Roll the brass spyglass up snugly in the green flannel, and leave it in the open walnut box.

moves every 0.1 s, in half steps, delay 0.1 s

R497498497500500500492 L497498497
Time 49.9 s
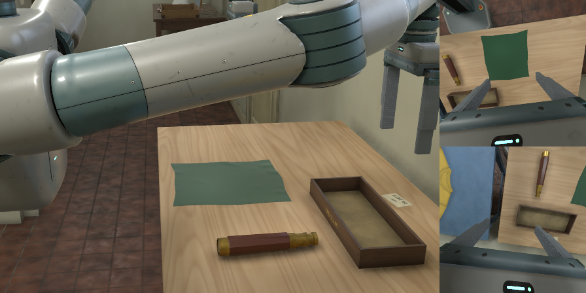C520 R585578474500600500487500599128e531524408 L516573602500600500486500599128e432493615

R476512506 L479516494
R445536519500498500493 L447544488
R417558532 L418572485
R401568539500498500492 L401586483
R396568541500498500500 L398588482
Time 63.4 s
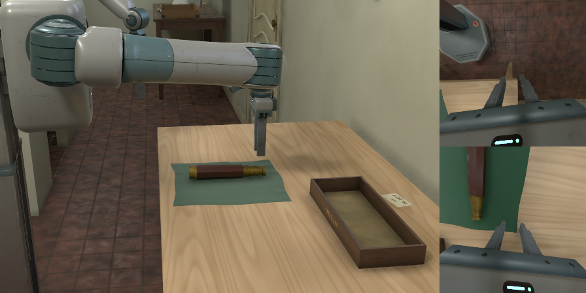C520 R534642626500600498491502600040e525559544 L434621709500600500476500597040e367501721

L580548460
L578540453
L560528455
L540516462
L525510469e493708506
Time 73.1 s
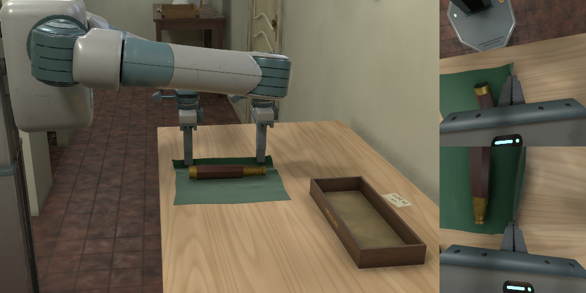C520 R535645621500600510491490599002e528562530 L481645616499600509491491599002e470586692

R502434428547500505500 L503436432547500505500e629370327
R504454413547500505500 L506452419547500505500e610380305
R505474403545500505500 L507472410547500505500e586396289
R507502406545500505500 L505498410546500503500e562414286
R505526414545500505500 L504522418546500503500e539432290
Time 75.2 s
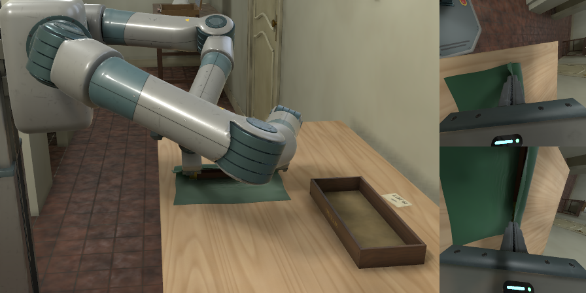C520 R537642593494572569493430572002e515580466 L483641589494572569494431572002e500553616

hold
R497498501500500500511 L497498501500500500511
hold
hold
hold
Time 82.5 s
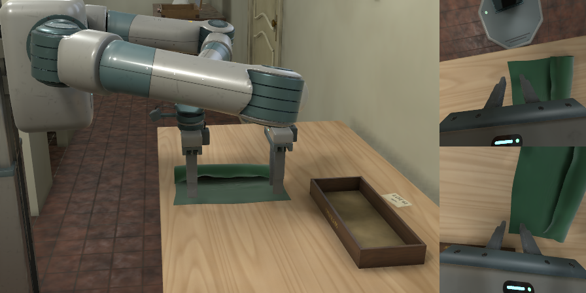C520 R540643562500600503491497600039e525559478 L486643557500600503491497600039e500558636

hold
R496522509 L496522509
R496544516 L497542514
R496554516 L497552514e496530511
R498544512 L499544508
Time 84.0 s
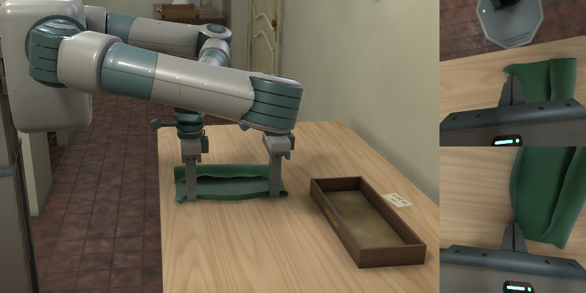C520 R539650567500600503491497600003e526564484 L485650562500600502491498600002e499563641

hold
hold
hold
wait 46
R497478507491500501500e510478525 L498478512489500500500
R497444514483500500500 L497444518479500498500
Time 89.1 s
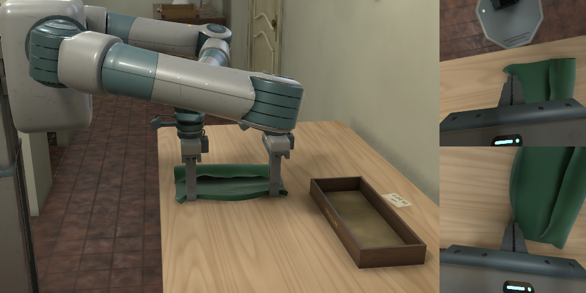C520 R539650568500600503491497600003e526564485 L485650562500600502491498600002e499563642

R497414525475500497500 L498412527467500498500
R494398536474500496500 L494398538465500497500
R489402550471500497500 L490400552465500497500e455466648
R489408567473500498500 L489408567465500497500e438468665
R488422586471500497500 L489420588465500497500
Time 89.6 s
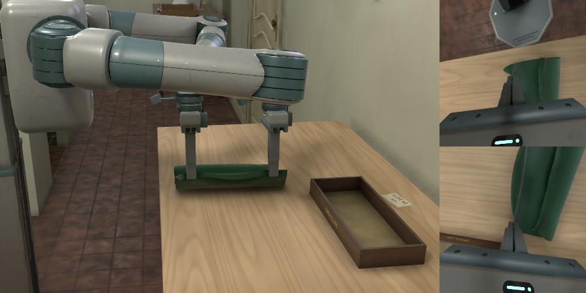C520 R539636573501599488491512599002e530553498 L485635568502599483491517598002e494557663

R488436603473500498500 L488434607463500496500
R487456615471500497500 L488458620463500496500
R487478622474500496500 L486480625465500497500
R486506619474500496500 L485510621465500497500
R486530608474500496500e443510684 L486532613465500497500
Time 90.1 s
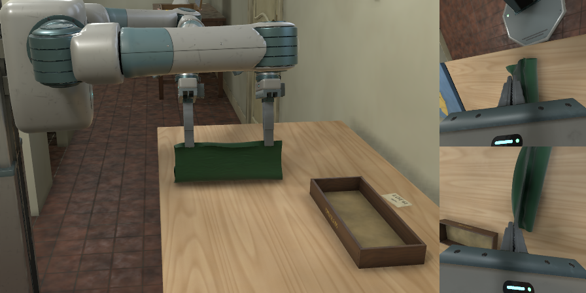C520 R537624594502595469491531595002e529545531 L483623589504591458492542590002e470556701

R489554590474500496500 L489556594465500497500
R493568572474500496500 L494570577465500497500e348550576
R496578550475498497500 L495582552465500497500e380550550
R498580532476498495500 L498584533467500496500e409550529
R499558514484498496500 L498562516478500496500e443542514
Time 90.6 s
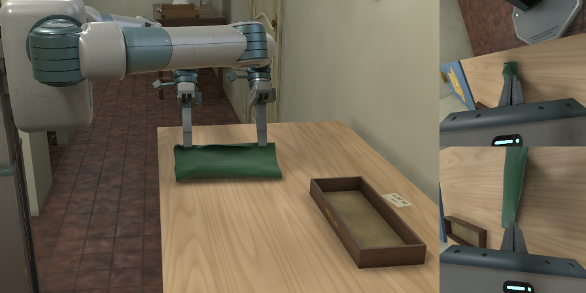C520 R535634613503587451492549587002e516552565 L481633608505577436493564576002e436566724

R499532504
hold
L499500497500500500500
hold
hold
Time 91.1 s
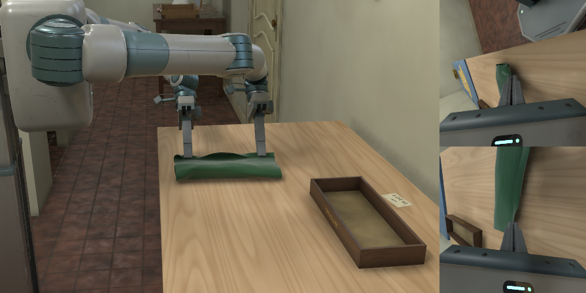C520 R535641615505583445492556583002e510559573 L481641611506570429494572570002e429571725

hold
hold
L498498495
R498498493 L498498493
R499498491 L499498491
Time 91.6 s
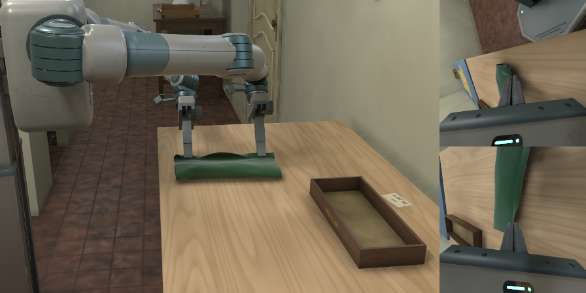C520 R535641615505583445492556583002e510559573 L481641611506570429494572569002e429572725

hold
hold
hold
R498498499498500499511 L499498497500500500511
hold
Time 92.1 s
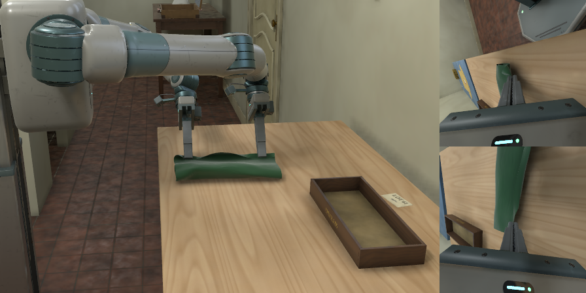C520 R535641614505583445492555583002e511558573 L481641610506570429494572569004e430572725

hold
hold
R498498495502500501505 L497500497500500500505
R497506501 L497506503503500499500
R498516512506500500500 L497518514506500500500
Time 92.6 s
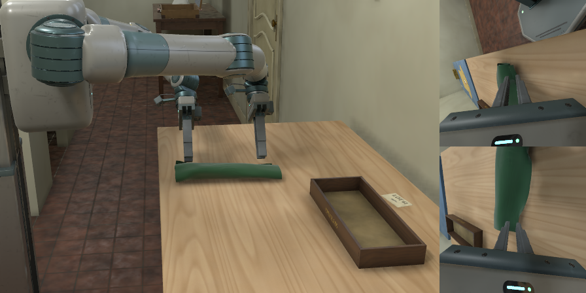C520 R535641614505583444492556583018e510559573 L481641610506570428494572569018e430572725

R495526528514500501500 L495524528514500501500
R494526543525500501511 L494526543523500502503
R496506537533500502500 L494512543533500502500
R498476523540500503510 L494494536542500503503
R499448504543500504500 L496476526548500504500
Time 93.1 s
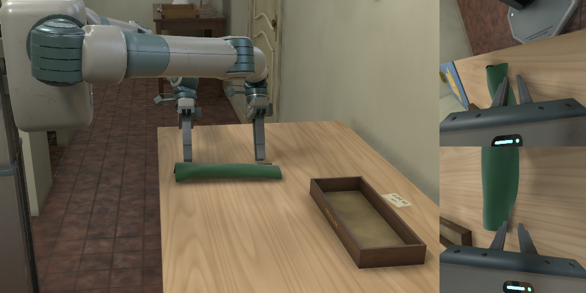C520 R534645621504590456492544589039e511560572 L480646617505579438493562578024e429570726

R496434494545500505514 L498466523552500505504e578452477
R489430485545500505500 L499462525552500503500e584446471
R475432475545500505509 L500458532552500503504e587442465
R452446458539502504500e546466365 L503454548550500504500e572440468
R429468440528502505508 L508448568548500504504e555430474
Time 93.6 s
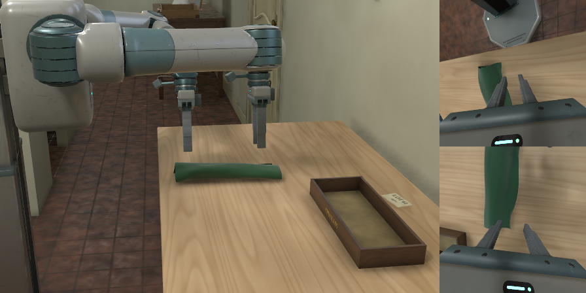C520 R532633619502599486491514599062e524550548 L480639623503595470492530595032e444561721

R409490426518500505500 L516444592542500503500
R401504419509500504508 L522444614533500504503
R400508416507500503500 L525446628525500503500
R400510416506500502500 L528446631520500504500
R417510431 L521456605516500502500
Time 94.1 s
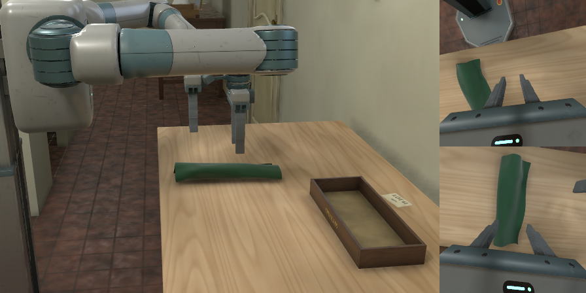C520 R515631605501600499491501600078e530547525 L484628644501600494491506599039e445548721

R448506456 L514472563
hold
R495500492499500502500
hold
hold
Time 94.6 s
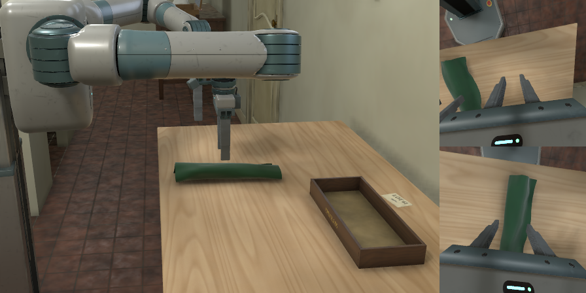C520 R506632598500600500491500600078e531548518 L487624655500600500491500600039e439544724

R497526497
R497552497
R498570495
R500568496
R500558496
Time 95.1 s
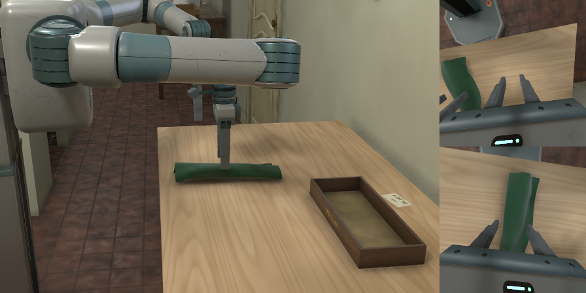C520 R506640597500600500491500600078e530552518 L487624655500600500491500600039e439544724

R499546497
R497528497
hold
hold
R499500497500502500460
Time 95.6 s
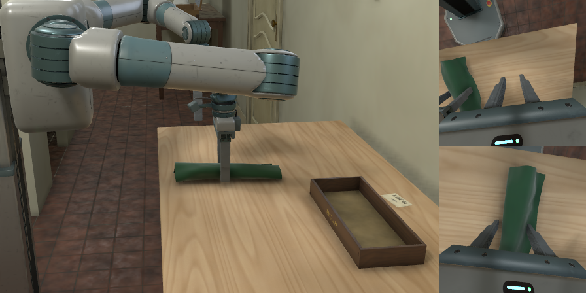C520 R506648597500600500491500600078e530559519 L487624655500600500491500600039e439544724

R499498497500502500460
R499498497500500500460
R498498499501500498490
R498498499501500498490
R498498499500500500490
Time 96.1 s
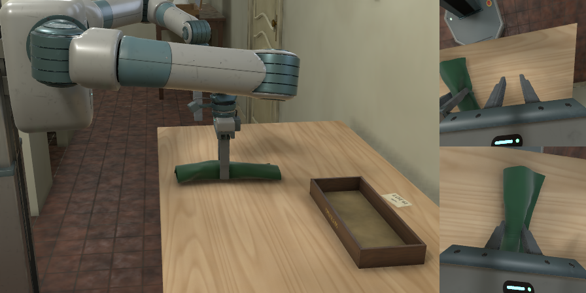C520 R506648597500600500491500600042e530559519 L487624655500600500491500600039e439544724

hold
hold
R499498497
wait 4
R499454497e503466497
R503412493500504500500
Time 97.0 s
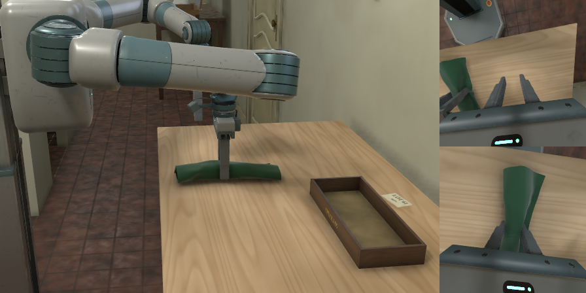C520 R506648597500600500491500600042e530559519 L487624655500600500491500600039e439544724

R518388477503514499500
R533398455500528500500
R547432435500540500500
R557462426500546500500
R559486420500548500500
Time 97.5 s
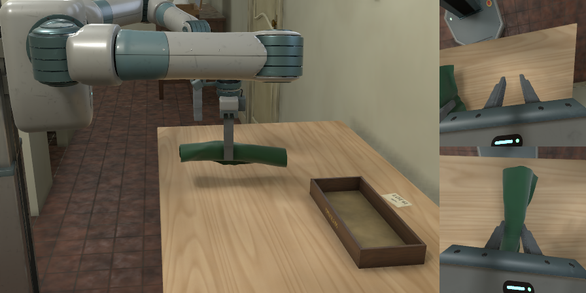C520 R511631592500600500504500600042e531547511 L486624655500600500491500600039e439543724

R561496421500550500500
R559498420500550500500
R561500421500550500500e487500418
R561500421501550498500e485498423
R561500421499550497500e483496427
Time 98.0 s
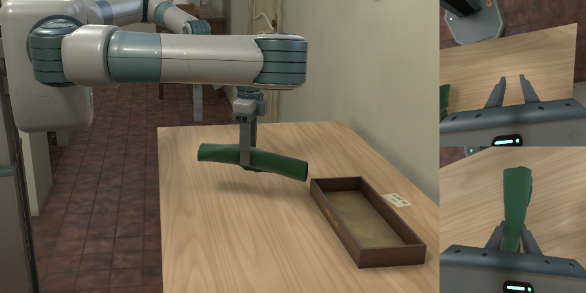C520 R523630576500600500538500593042e529547492 L487624655500600500491500600039e439543724

R560500423499550497500e482500431
R558498422500548500500e480500430
R560498423500548500500e480502436
R561498421500550500500e479502438
R559500420498550499500e478502442
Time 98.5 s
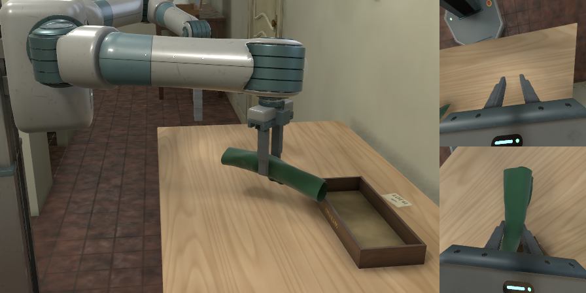C520 R536630560500600500568500574042e525546477 L487624655500600500491500600039e439543724

R561500421499550497500e479504444
R560498423499550497500e478502451
R560498423501550498500e481504456
R560498423500550500500e480502458
R558500422500548500500e482502463
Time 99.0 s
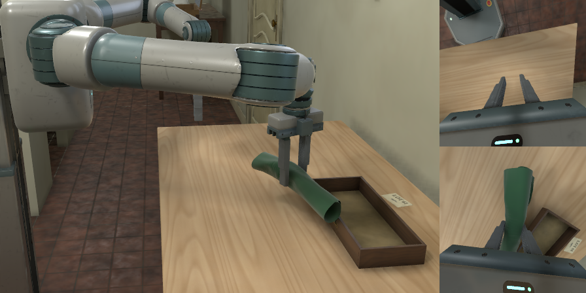C520 R549631544500600500589500545042e520547465 L487624655500600500491500600039e439543724

R560498423500548500500e483502467
R557498426500546500500e485502473
R540498447501534498500e491502484
R520498469
R505496491499506497500
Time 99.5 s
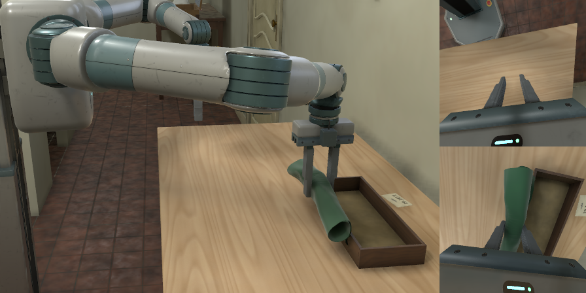C520 R561632529500600500599500514042e517547458 L487624655500600500491500600039e439543724

hold
R497494501
hold
hold
hold
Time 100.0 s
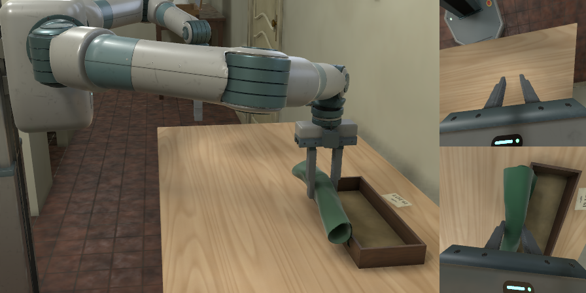C520 R562632527501600500599499511042e516547457 L487624655500600500491500600039e439543724

R497496501
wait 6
R521500502
R546504503
R564508506
R571510506500500500500
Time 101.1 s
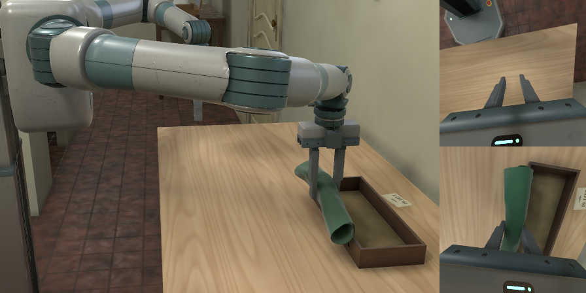C520 R565632528500600500599500511042e517547459 L487624655500600500491500600039e439543724

R572518507
R571526506
R560534506
R550536504
R540536503
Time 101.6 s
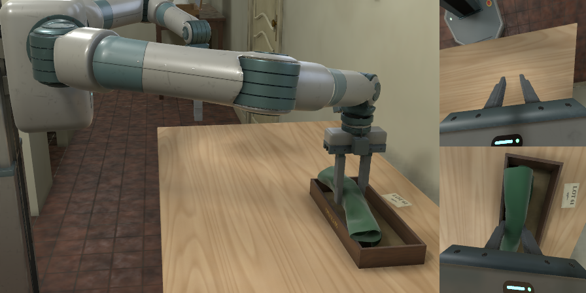C520 R580637529499600500599500511042e522551469 L487624655500600500491500600039e439543724

R537530504
R535524503
R531520503
R523514502
R513510501
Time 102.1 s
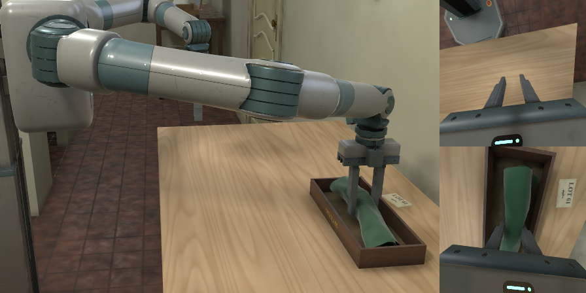C520 R588644530500600500599500511042e525556476 L487624655500600500491500600039e439543724

R504506501
hold
hold
hold
hold
R498500499500500500510
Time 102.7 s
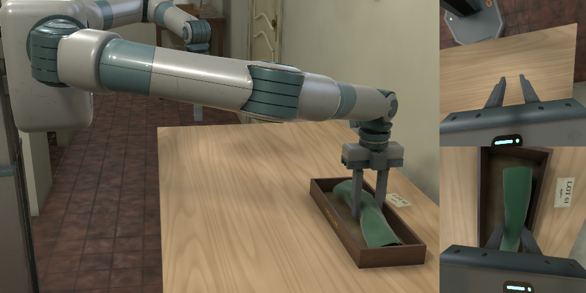C520 R590646530500600500599500511042e525557478 L487624655500600500491500600039e439543724

R498500499500500500508
hold
hold
hold
hold
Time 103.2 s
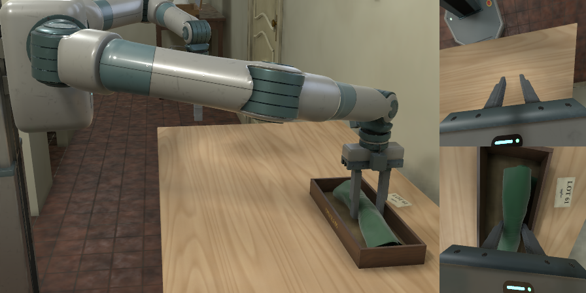C520 R590646530500600500599500511050e525557478 L487624655500600500491500600039e439543724

R494492498500500500506
R490480498
R488456498
R492426499
R490402498e497448486
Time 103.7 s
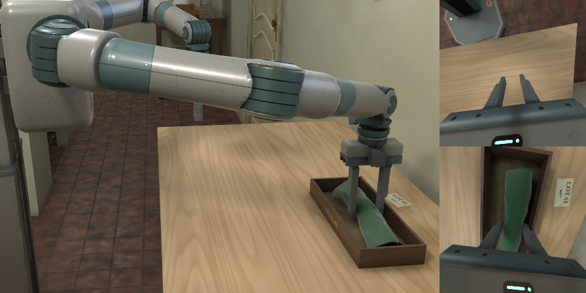C520 R589642530500600500599500511056e525556477 L487624655500600500491500600039e439543724

R484390498e496442481
R465392497500500500508e491444473
R448400495e486448464
R434408494500500500507
R426414493
